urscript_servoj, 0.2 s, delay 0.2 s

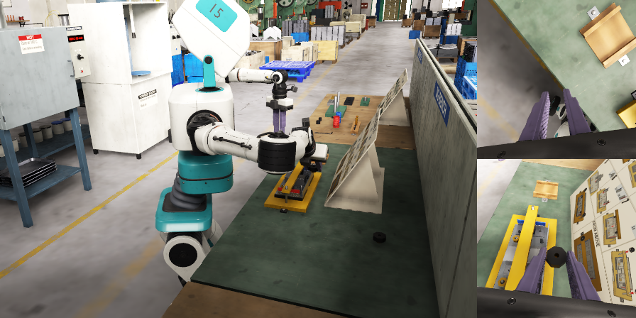R joints 100 59 -107 130 -101 33 13, 431 -57 117, 34 66 -67, 89 -46 0, 36. L joints 129 76 -122 116 -80 91 -107, 378 372 117, 0 0 -100, 58 -81 0, 26. Torso joints 344. Base. Camera 82 -1355 668, 5 93 -36, 100 -7 -3
servoj([1.7420, 1.0328, -1.8648, 2.2658, -1.7671, 0.5804, 0.2304]) # right
rq_move(183) # right
servoj([2.2438, 1.3297, -2.1347, 2.0224, -1.3942, 1.5915, -1.8692]) # left
rq_move(203) # left
set_torso([0.344])
set_base([0.000, 0.000, 0.0000])

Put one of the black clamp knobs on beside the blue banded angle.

servoj([1.7096, 0.6474, -1.8195, 2.1034, -1.8693, 0.5690, 0.4227]) # right
rq_move(202) # right
servoj([2.2438, 1.3309, -2.1347, 2.0217, -1.3933, 1.5913, -1.8706]) # left
set_base([0.000, 0.000, 0.0005])
